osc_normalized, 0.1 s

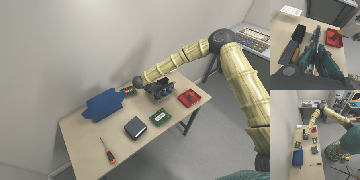R 749 -354 149, -13 -71 -69, -99 17 1, 13. Base. Camera 290 169 970, 53 -35 -77, -63 -77 -9

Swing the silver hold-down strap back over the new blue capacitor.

[0.006, -0.002, 0.012, 0.013, -0.002, 0.000, 1.00, 0.000, 0.000, 0.000]
